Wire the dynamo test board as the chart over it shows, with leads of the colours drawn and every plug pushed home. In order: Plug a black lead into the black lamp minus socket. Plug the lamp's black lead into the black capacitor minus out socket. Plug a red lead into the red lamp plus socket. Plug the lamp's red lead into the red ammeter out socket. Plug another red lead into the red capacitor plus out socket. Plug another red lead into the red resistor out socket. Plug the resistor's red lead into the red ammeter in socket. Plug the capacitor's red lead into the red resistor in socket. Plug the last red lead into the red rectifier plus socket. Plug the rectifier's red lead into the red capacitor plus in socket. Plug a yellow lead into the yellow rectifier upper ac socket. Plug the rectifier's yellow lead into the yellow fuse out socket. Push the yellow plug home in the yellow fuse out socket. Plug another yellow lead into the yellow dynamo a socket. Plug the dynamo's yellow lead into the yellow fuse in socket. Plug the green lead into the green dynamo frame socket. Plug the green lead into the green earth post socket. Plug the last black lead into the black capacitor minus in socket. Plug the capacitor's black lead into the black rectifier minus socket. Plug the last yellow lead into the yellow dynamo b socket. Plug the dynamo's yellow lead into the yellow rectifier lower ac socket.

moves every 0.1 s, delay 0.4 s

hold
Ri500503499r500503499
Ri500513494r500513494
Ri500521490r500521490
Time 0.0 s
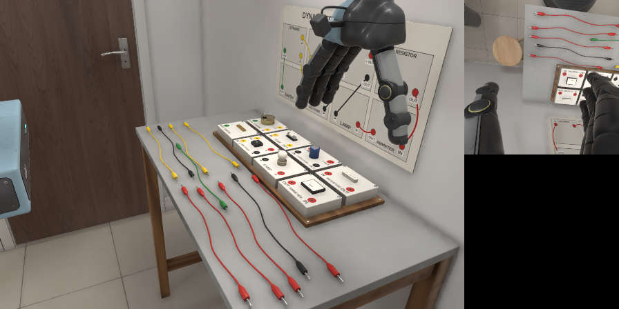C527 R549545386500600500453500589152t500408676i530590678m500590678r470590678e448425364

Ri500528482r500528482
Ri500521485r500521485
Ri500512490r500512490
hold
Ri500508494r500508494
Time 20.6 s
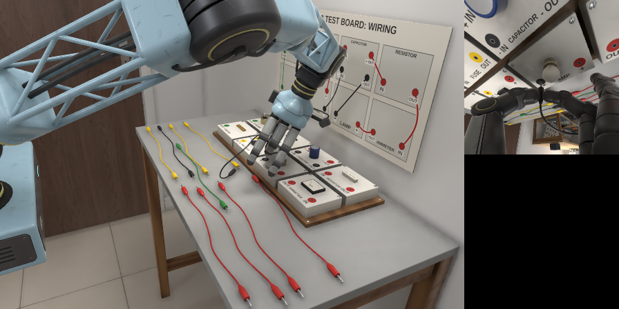C527 R526603467461591510473499404003t500485658i530595676m500512661r470595676e497505363

R500504500495500501500t500510495i500500501m500484490
R501505500492500502500t500511494m500481488
R500505501493500502500t500513492m500479486
R500506500t500515491m500477484
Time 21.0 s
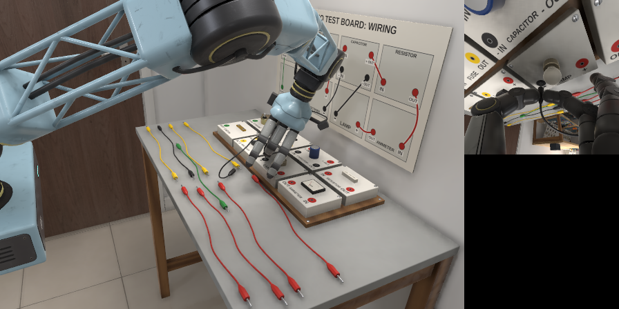C527 R525604467461591510473499404003t500485658i530595676m500512661r470595676e498505364

Rt500517489m500474482r500500501
Rt500518488m500472480
hold
hold
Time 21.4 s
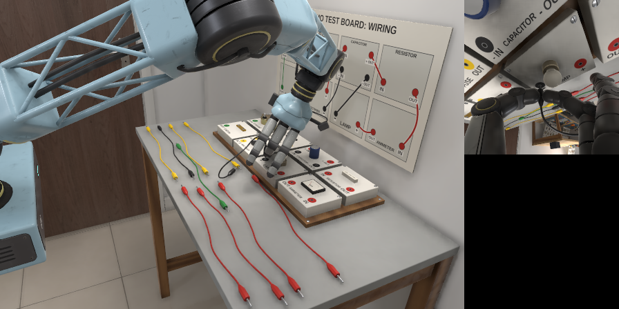C527 R526605467459591502473490404003t500485659i530595676m500511661r470595676e499506369

hold
Rt500523483m500466472
R499502500t500524482m500465470
Rt500525481m500464469
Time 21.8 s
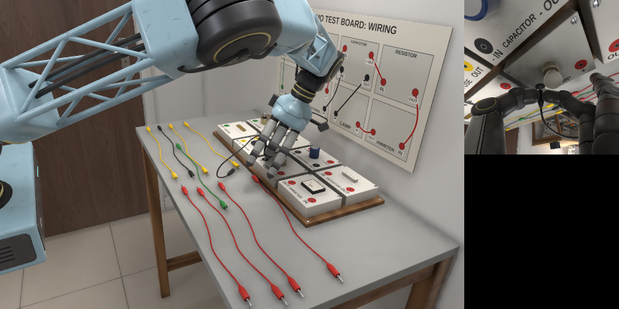C527 R526606467459591502473490404003t500485659i530595677m500511661r470595677e499507370

R499503500
R499505499
R499507499
R499508499
R499507499
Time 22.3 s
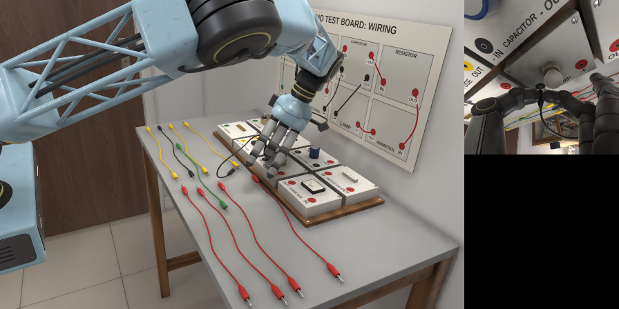C527 R526606467459591502473490404003t500485659i530595677m500511660r470595677e499507370

R499508500
R499509500
hold
hold
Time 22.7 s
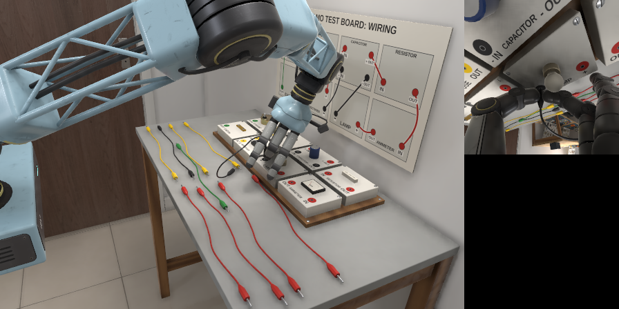C527 R526607467459591502473490404003t500485659i530595677m500511660r470595677e499508370

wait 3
R499506500t500514492m500479487
R499505500t500500499m500499500
R499504500t500499500m500500501
R499503500m500501500
R499500500t500498501
Rt500498500m500502499
